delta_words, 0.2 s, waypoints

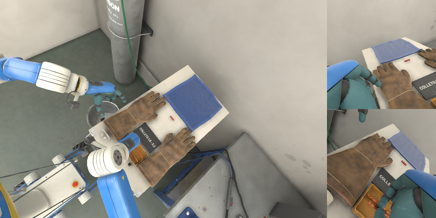R 4 695 75, -9 99 -8, 76 12 64, 0, tips 18 37 106, 19 53 108, 6 45 64. L -57 634 215, 32 87 -38, -77 0 -64, 57, tips 15 2 125, 15 -96 126, 6 -44 74. Base. Camera 728, 21 92 32, 98 -22 0

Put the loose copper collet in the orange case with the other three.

R right 2 down 22 away 1t501502499i500497498m500500500 L right 0 open 1t500500500i500500500m500500499 B500500500
